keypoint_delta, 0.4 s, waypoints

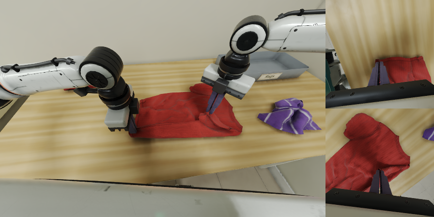R 192 354 265, 3 100 -2, 74 -4 -67, 4. L -112 381 192, 0 100 1, -3 -1 100, 3. Base. Head 3 53. Camera 436, 0 80 61, 100 0 0

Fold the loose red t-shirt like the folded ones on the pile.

R505501515504501498496501503 L499501509500501495500501504 B500500500 E500499
